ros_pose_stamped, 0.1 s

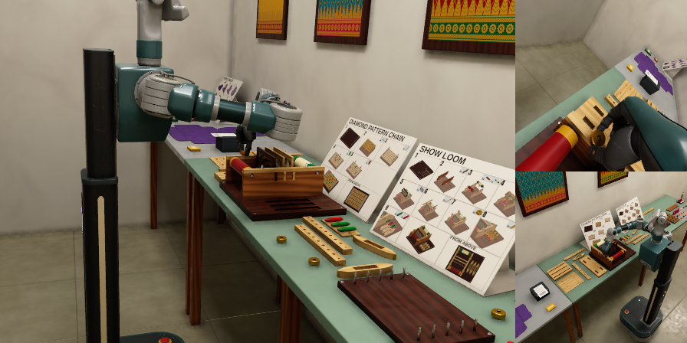R 415 160 941, -1 0 -100, -26 97 0, 12, tips 15 28 125, 15 65 126, 6 44 69, -10 42 62, -22 40 56. Base. Camera -182 -1612 1348, 33 91 -25, 94 -33 5
pose: {position: {x: 0.4151, y: 0.1599, z: 0.9410}, orientation: {x: 0.129, y: -0.992, z: 0.000, w: 0.003}}
gripper: {position: 0.0120}
thumb: {thumb_x: 0.0153, thumb_y: 0.0278, thumb_z: 0.1251}
index: {index_x: 0.0151, index_y: 0.0652, index_z: 0.1264}
middle: {middle_x: 0.0064, middle_y: 0.0444, middle_z: 0.0694}
ring: {ring_x: -0.0096, ring_y: 0.0420, ring_z: 0.0615}
little: {little_x: -0.0218, little_y: 0.0403, little_z: 0.0557}
base: {forward: 0.0000, left: 0.0000, turn_left: 0.000}

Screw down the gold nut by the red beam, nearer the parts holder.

pose: {position: {x: 0.4152, y: 0.1597, z: 0.9415}, orientation: {x: 0.129, y: -0.992, z: 0.000, w: 0.002}}
gripper: {position: 0.0143}
thumb: {thumb_x: 0.0173, thumb_y: 0.0248, thumb_z: 0.1241}
index: {index_x: 0.0151, index_y: 0.0682, index_z: 0.1254}
middle: {middle_x: 0.0063, middle_y: 0.0444, middle_z: 0.0695}
ring: {ring_x: -0.0097, ring_y: 0.0419, ring_z: 0.0612}
little: {little_x: -0.0215, little_y: 0.0403, little_z: 0.0553}
base: {forward: 0.0000, left: 0.0001, turn_left: 0.000}
